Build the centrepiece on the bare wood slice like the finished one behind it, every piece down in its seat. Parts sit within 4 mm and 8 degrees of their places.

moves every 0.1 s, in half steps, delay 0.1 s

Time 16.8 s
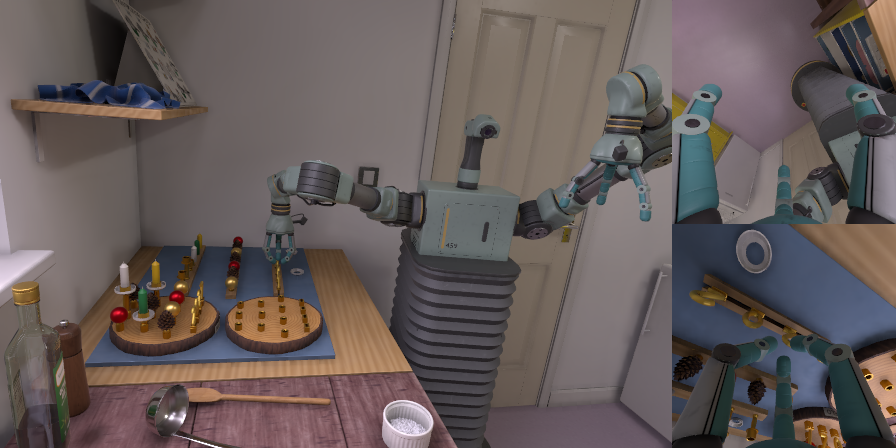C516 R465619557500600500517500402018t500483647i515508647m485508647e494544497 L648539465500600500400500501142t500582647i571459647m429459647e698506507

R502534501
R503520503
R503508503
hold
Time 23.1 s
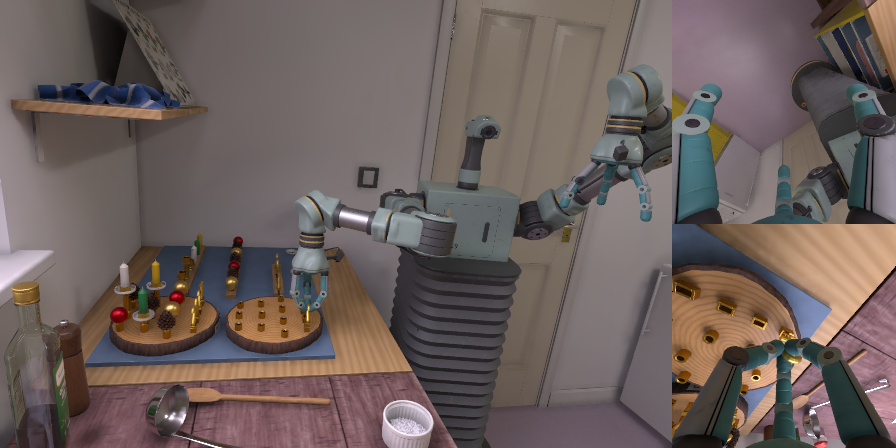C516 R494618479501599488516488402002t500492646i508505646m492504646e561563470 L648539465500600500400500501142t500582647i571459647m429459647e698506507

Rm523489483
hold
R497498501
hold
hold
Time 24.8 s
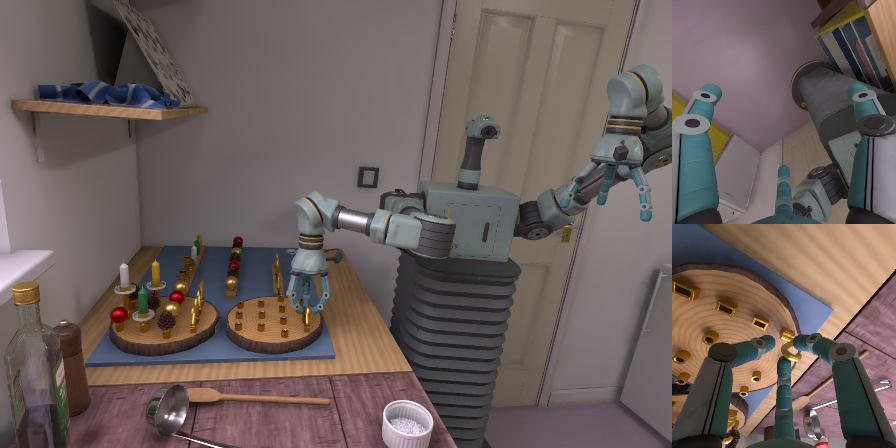C516 R493618479501599488516488402026t500479647i518511647m482511646e560564470 L648539465500600500400500501142t500582647i571459647m429459647e698506507

R489436535502504501500m499500500
R479438561506506501500
R467448588511508500500
R460458609513510501500
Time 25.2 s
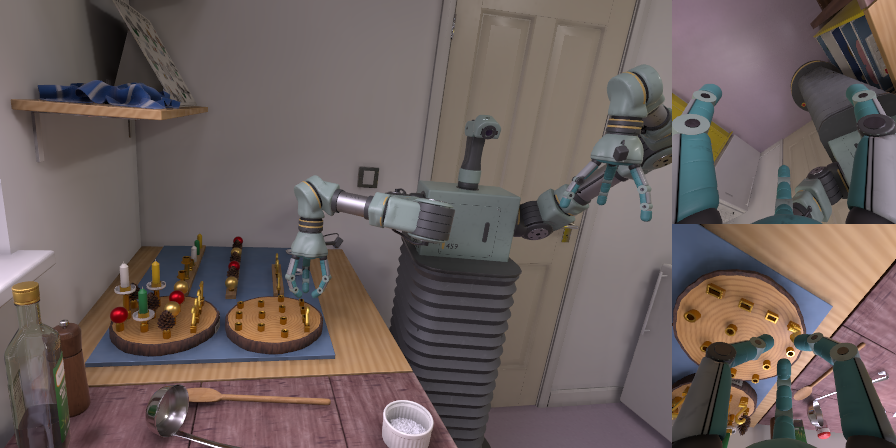C516 R492609485501599489514489402028t500478647i519511647m481511647e558555471 L648539465500600500400500501142t500582647i571459647m429459647e698506507

R454468622514512502500e431462509
R454476628516512503500e425468511
R453482630516514503500
R455486631516514503500
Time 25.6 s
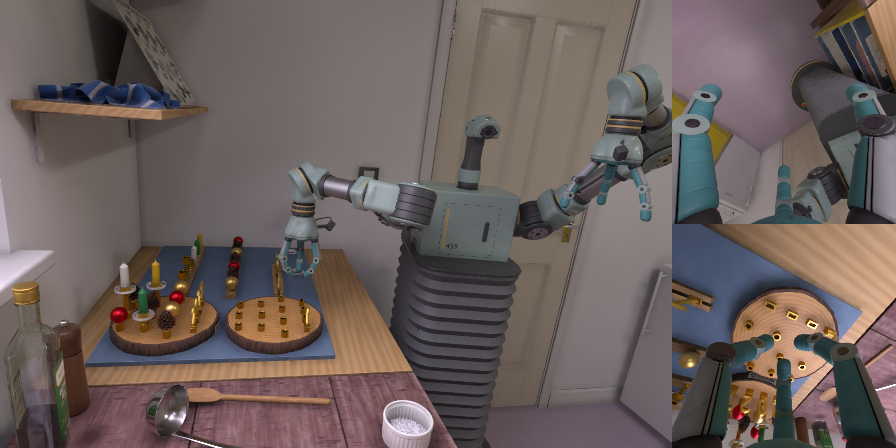C516 R485604504499600497508497400028t500478647i519511646m481511647e548548473 L648539465500600500400500501142t500582647i571459647m429459647e698506507

R455490631516514503500
R455494631516512503500
R454498633516512503500
R454500633515512505500
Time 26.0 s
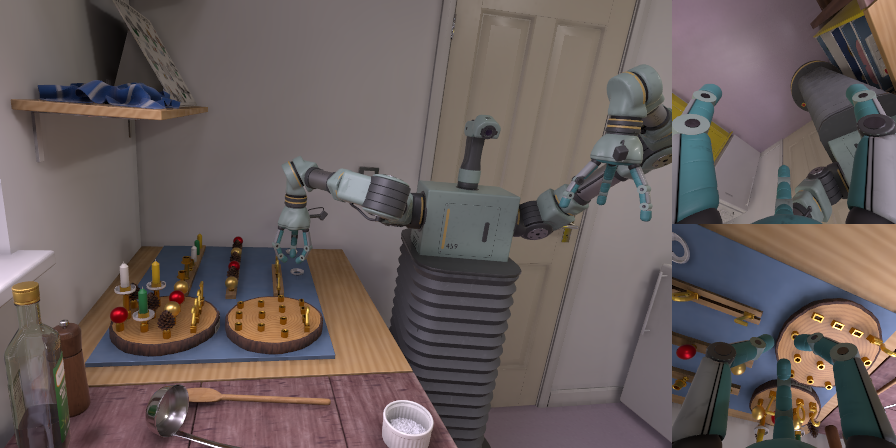C516 R478603524498600505501505400028t500478647i519511646m481511647e533545476 L648539465500600500400500501142t500582647i571459647m429459647e698506507

R454504633515514505500
R455506631515514505500
R455510631515512505500
R454516628515512505500
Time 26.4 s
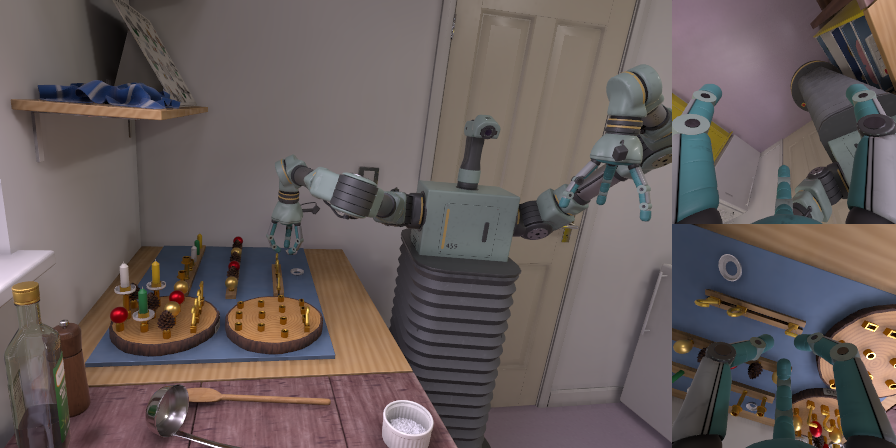C516 R471604545497599514494513401028t500478647i519511646m481511647e516547481 L648539465500600500400500501142t500582647i571459647m429459647e698506507

R456524623515512507500e405536547
R462532610513510506500
R473542584511508505500
R485548554
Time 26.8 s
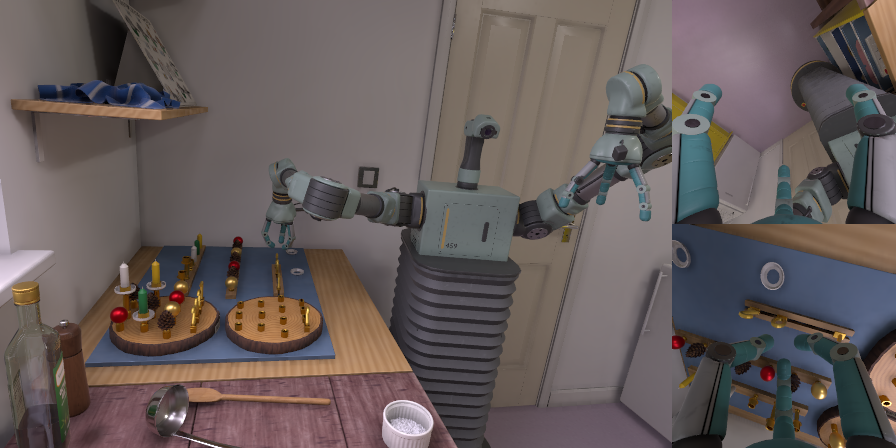C516 R464608564496598521487520403028t500478647i519511646m481511647e500552490 L648539465500600500400500501142t500582647i571459647m429459647e698506507

R494548528
R499540513
R502530505
R501520503
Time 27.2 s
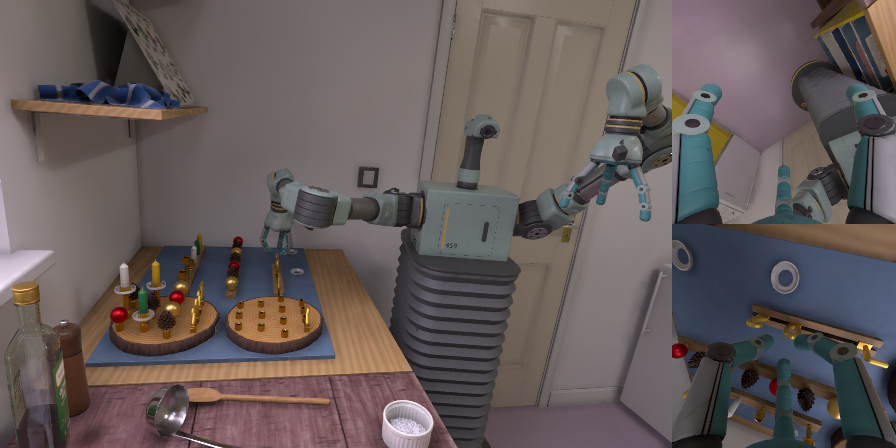C516 R462616569496597524486523404028t500478647i519511646m481511647e494558492 L648539465500600500400500501142t500582647i571459647m429459647e698506507

R501512503
R501506503
hold
hold
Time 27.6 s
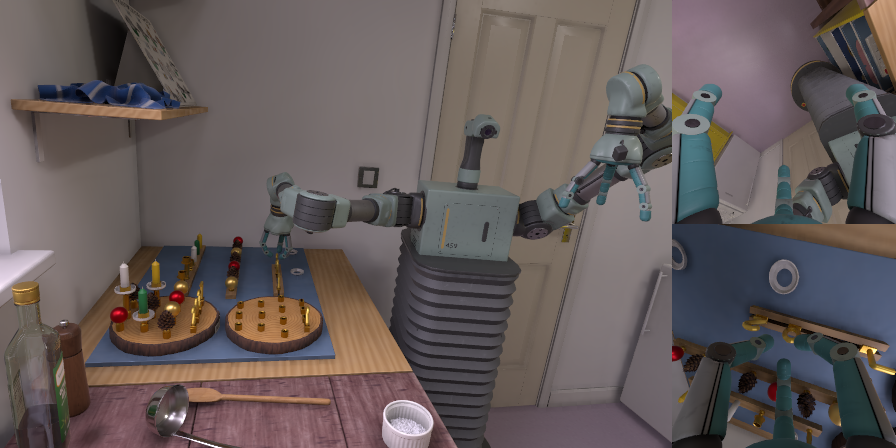C516 R462618569495597524486523404028t500478647i519511646m481511647e493561493 L648539465500600500400500501142t500582647i571459647m429459647e698506507

hold
hold
hold
R504498502
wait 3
R503506503
R503516508500502500500
R501532512
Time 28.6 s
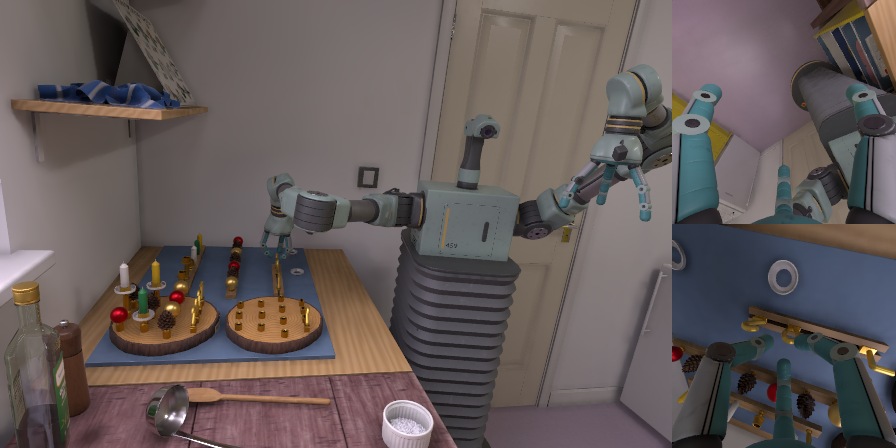C516 R463619569495597524486523404028t500478647i519511646m481511647e494561492 L648539465500600500400500501142t500582647i571459647m429459647e698506507

R501542513
R501542513
R501534512
hold
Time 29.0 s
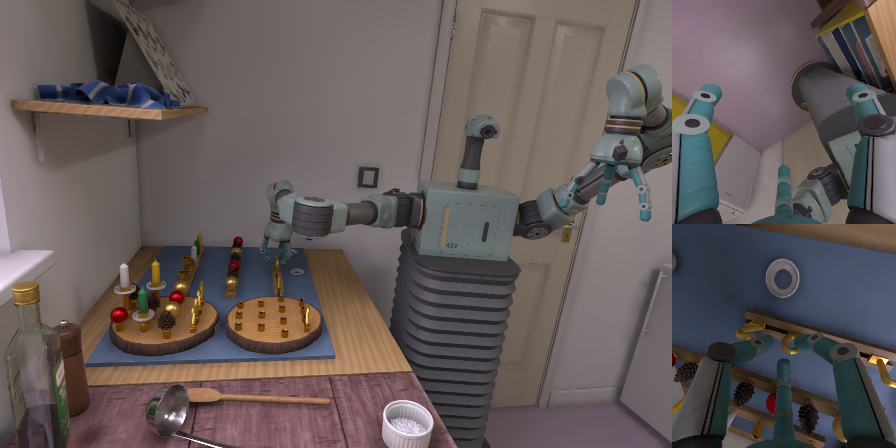C516 R462625571496597524485523404028t500478647i519511646m481511647e492566493 L648539465500600500400500501142t500582647i571459647m429459647e698506507

R502508505
hold
hold
hold
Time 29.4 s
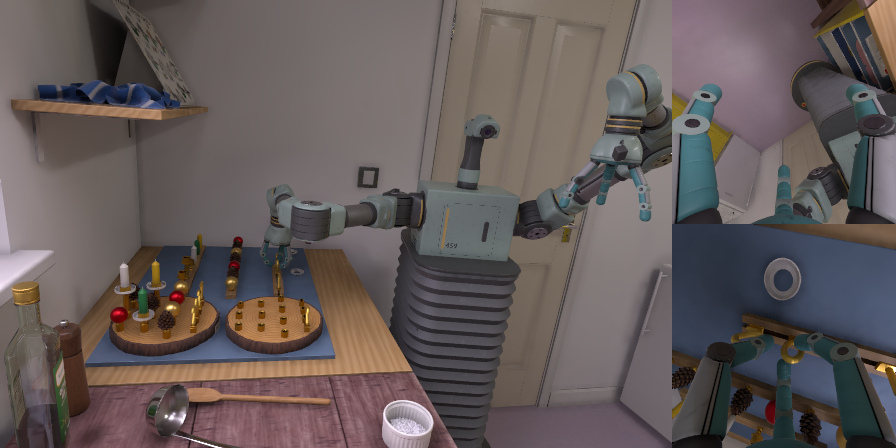C516 R463627571496597524485523404028t500478647i519511646m481511647e491568494 L648539465500600500400500501142t500582647i571459647m429459647e698506507

Rt500504500i497498500m504498500
Rt500505500i496497500
Rt500505500m504498500
Rt500505500i496497500m505497500
Rt500505500i496498500
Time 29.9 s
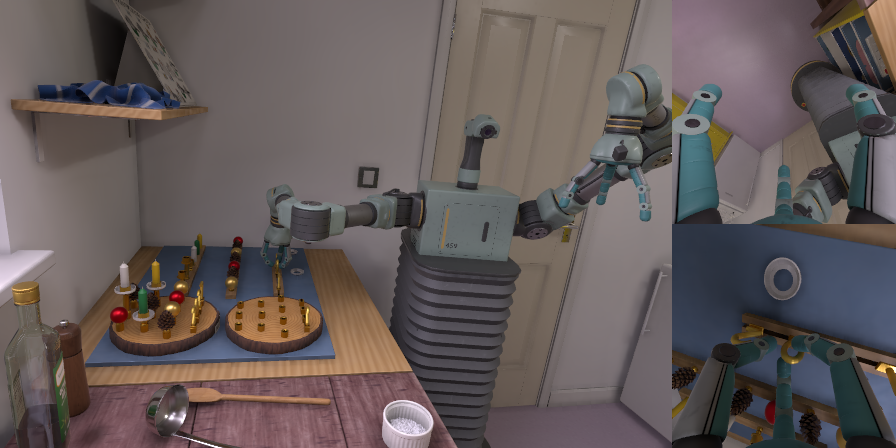C516 R462627571496597524485523404020t500483647i516509647m484509647e491568494 L648539465500600500400500501142t500582647i571459647m429459647e698506507

Rt500505500i496498500m505497500
Rt500505500i495498500m505497500
Rt500505500i495498500m505497500
Rt500505500i495497500m505497500
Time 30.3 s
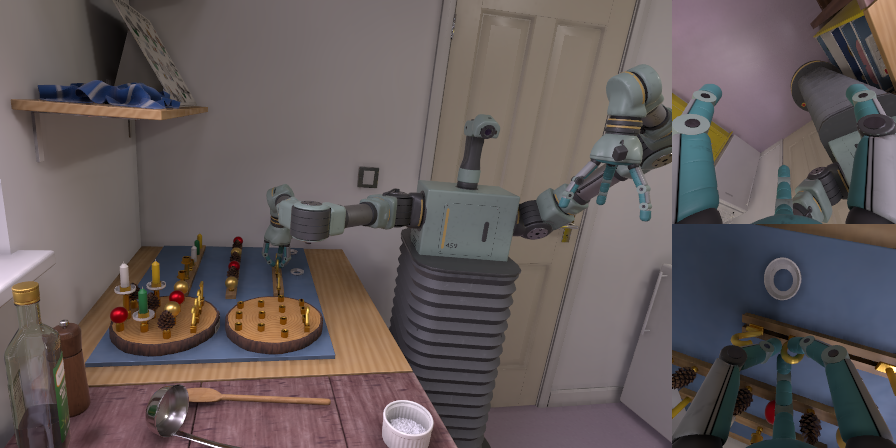C516 R462627571496597524485523404008t500489647i511507647m490506647e491568494 L648539465500600500400500501142t500582647i571459647m429459647e698506507

Rt500504498i495497497m505497497
Rt500510494i487492491m514492491
Rt500517489i479487484m522487483
R501496503t500518488i477487482m524487481
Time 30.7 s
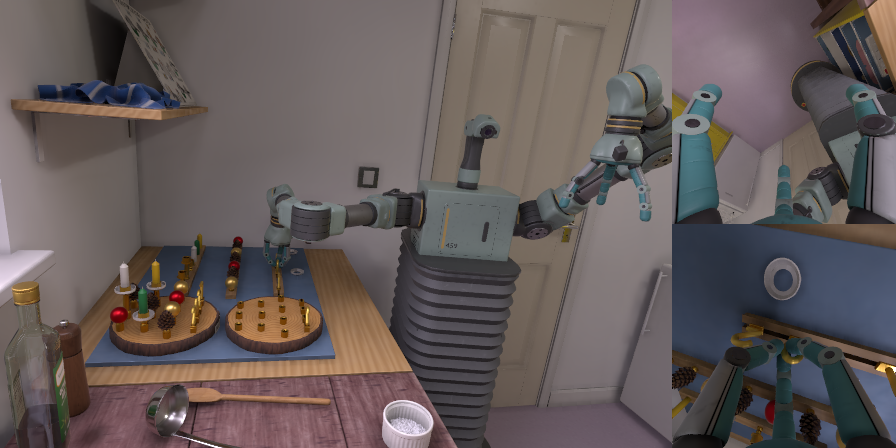C516 R462627571496597524485523404003t500491647i509505647m492505647e491568494 L648539465500600500400500501142t500582647i571459647m429459647e698506507

R501488503m523487482
R504476502
R504460500t500517490
R505446494m523488483
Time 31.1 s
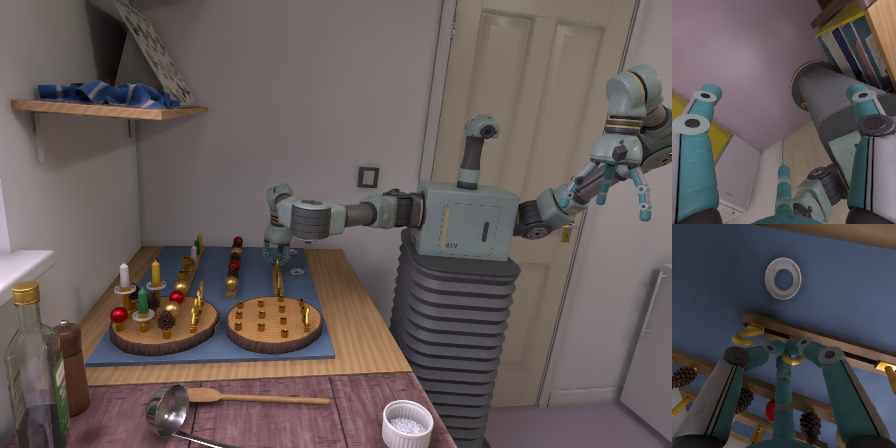C516 R462626571496597524485523404002t500492646i509505646m492504646e491567494 L648539465500600500400500501142t500582647i571459647m429459647e698506507

R513436471
R523430443
R536430413501500498500
R543434392
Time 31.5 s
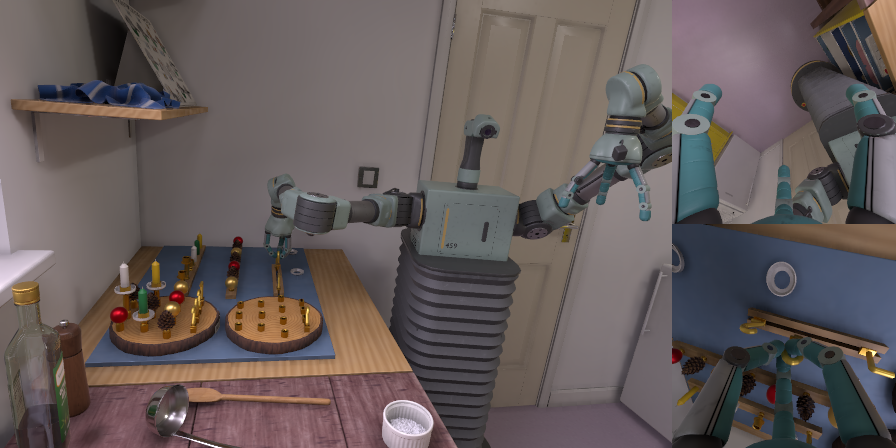C516 R464618568496597524485523404002t500492646i509505646m492504646e495561491 L648539465500600500400500501142t500582647i571459647m429459647e698506507

R549442380503500499500
R552450374
R552458372
R551462371
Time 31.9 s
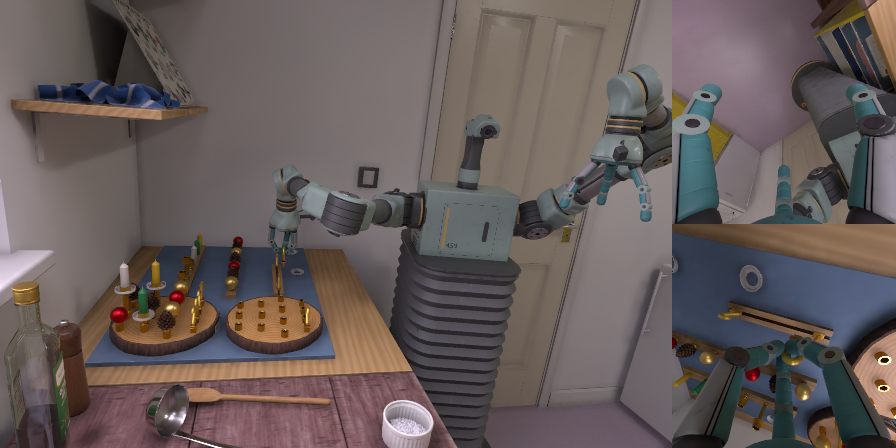C516 R470608549496597525485524404002t500492646i509505646m492504646e514558480 L648539465500600500400500501142t500582647i571459647m429459647e698506507

R551466370e637496462
R552470368500500500500
R555474367
R555478367
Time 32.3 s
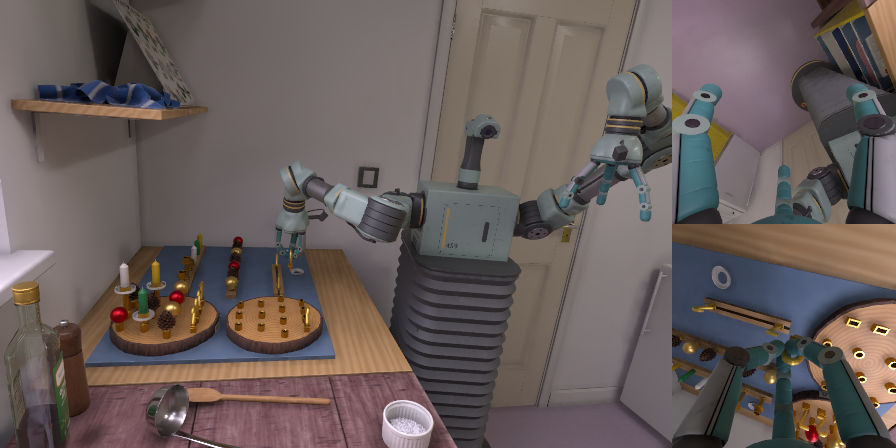C516 R477603528496597525485524404002t500492646i509505646m492504646e535557472 L648539465500600500400500501142t500582647i571459647m429459647e698506507

R552484368500498500500
R552490368
R550500373
R546512382500500500500
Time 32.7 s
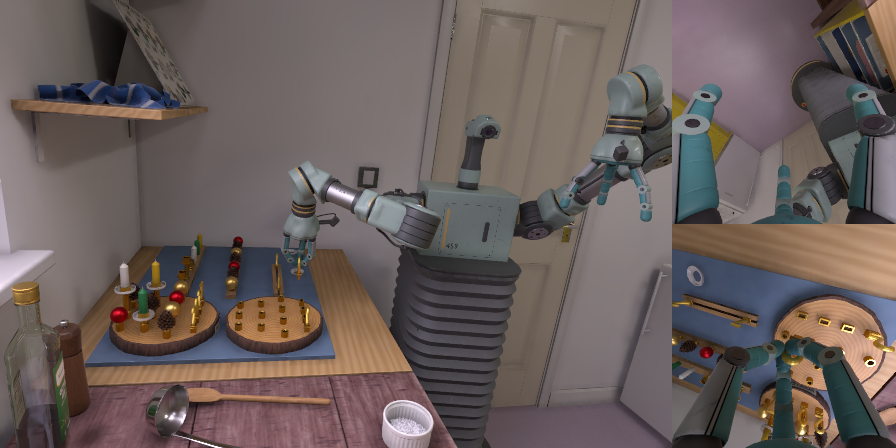C516 R485600507495596526485525404002t500492646i509505646m492504646e552559470 L648539465500600500400500501142t500582647i571459647m429459647e698506507

R535528412
R523542443
R512546473
R505542489
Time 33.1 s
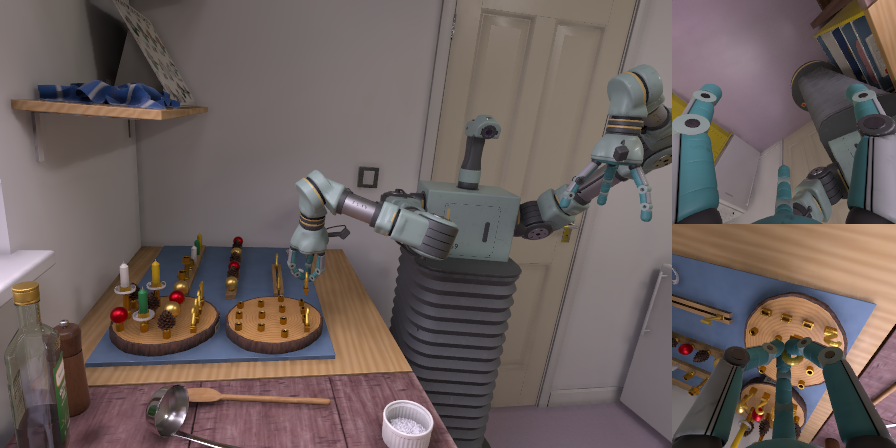C516 R491604491495596527485526404002t500492646i509505646m492504646e561565470 L648539465500600500400500501142t500582647i571459647m429459647e698506507

R501532498
R499522502
R501512503
R501506503
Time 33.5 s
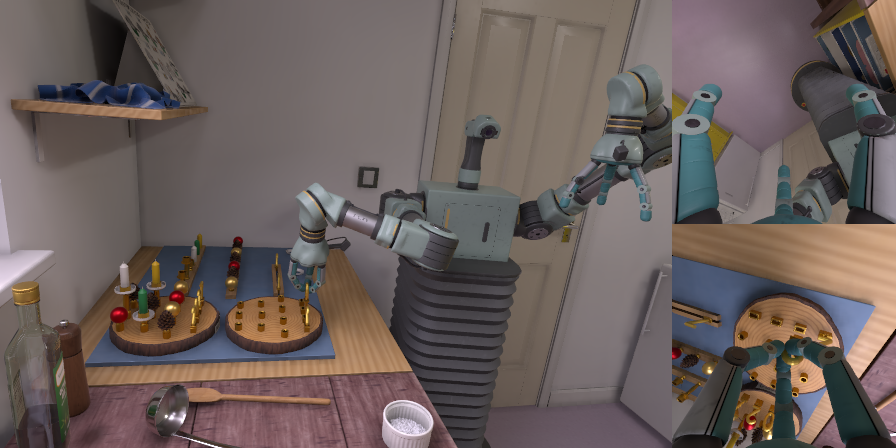C516 R492610489495596526485525404002t500492646i509505646m492504646e562570470 L648539465500600500400500501142t500582647i571459647m429459647e698506507

hold
hold
hold
hold
R499498502
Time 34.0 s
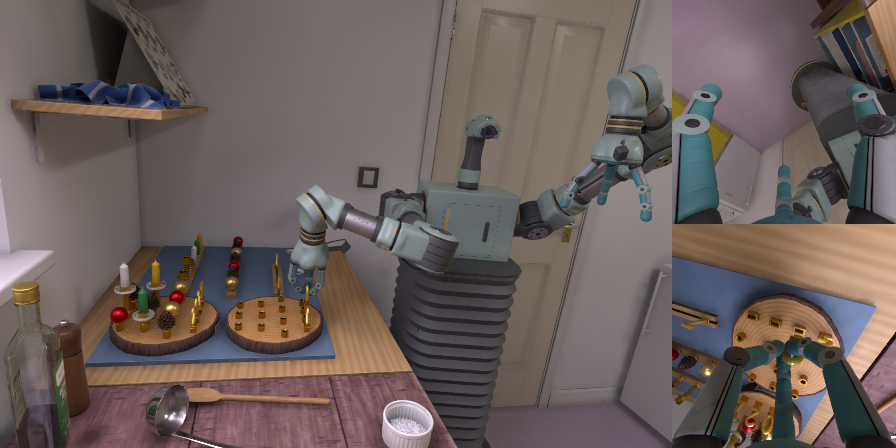C516 R492611489495596526486525404002t500492646i509505646m492504646e562571470 L648539465500600500400500501142t500582647i571459647m429459647e698506507

Rm524489483
R497500503
hold
hold
hold
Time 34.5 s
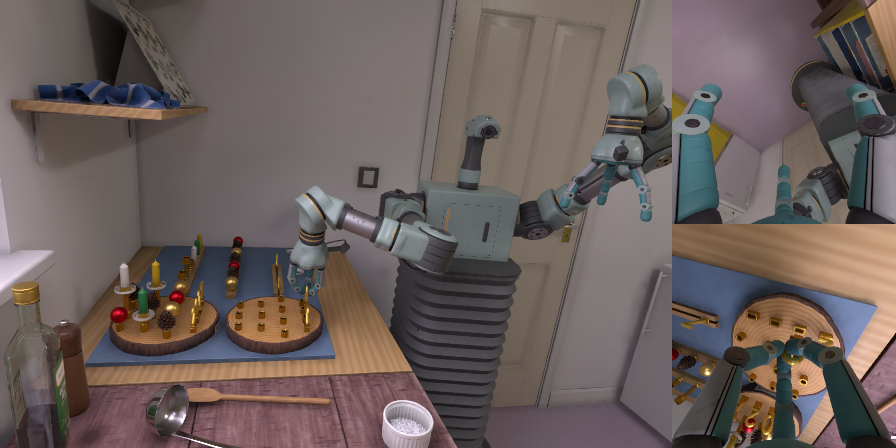C516 R491611489495596526485525404002t500492646i509505646m493504646e562572470 L648539465500600500400500501142t500582647i571459647m429459647e698506507

hold
R501504503500498500500
R500514504499496502500e508510501
R500526504499494502500e508526501
R500534504498494504500e510534502
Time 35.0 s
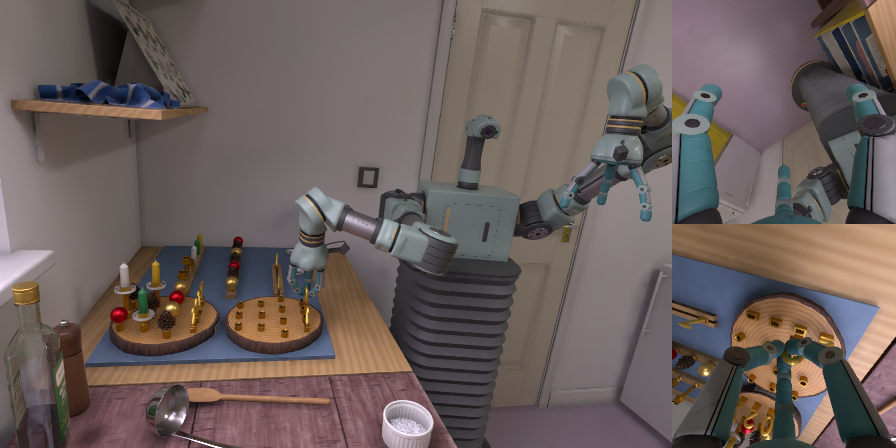C516 R491613489495596526487525404002t500492646i509505646m493504646e562572470 L648539465500600500400500501142t500582647i571459647m429459647e698506507

R500534504
R501528503
hold
R499506502
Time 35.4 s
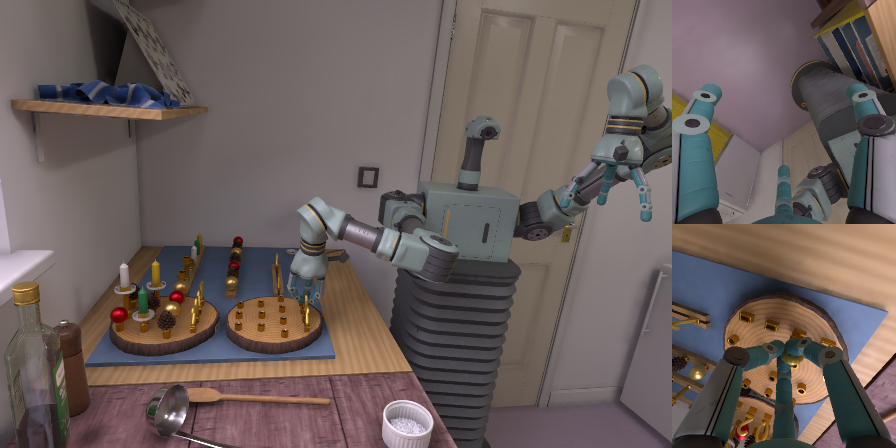C516 R491618489493596525488525404002t500492646i509505646m493504646e563577470 L648539465500600500400500501142t500582647i571459647m429459647e698507507

hold
hold
hold
R499504502t500509495i488493492m513494492
R501508503t500501500i499500500m501500500
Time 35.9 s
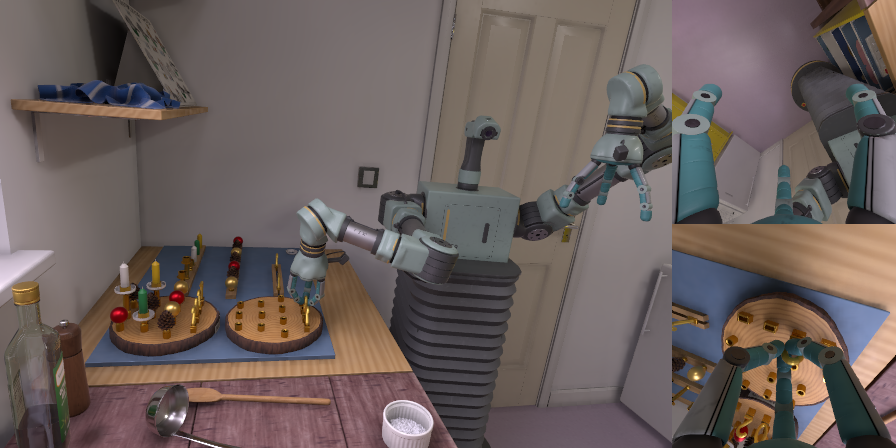C516 R491619489493596525488525404002t500492646i509505646m493504646e563578470 L648539465500600500400500501142t500582647i571459647m429459647e698507507

R501510503t500498500i501501500m499501500
R501508503t500497500i502501500m498501500
Rt500496499i502501499m497501499
R499502502t500492500i506504500m493504500
